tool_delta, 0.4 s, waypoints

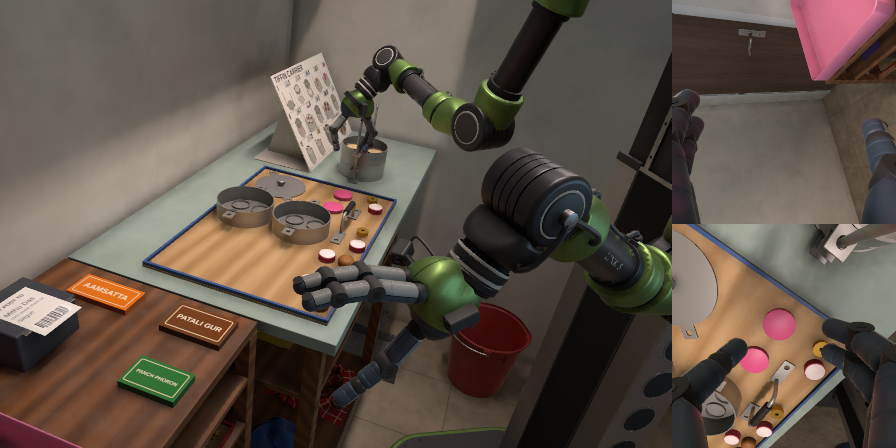R 101 517 1351, -3 100 2, 94 2 34, 60, tips 0 -39 146, 12 38 147, -12 38 147. L 37 339 368, -87 34 -36, 31 94 13, 126, tips 0 75 145, 12 -74 147, -12 -74 147. Base. Camera 663, 6 49 87, 99 -12 0

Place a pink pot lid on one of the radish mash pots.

R467487588497496505501t500500500i500501500m500501500 L500500500 B500500500
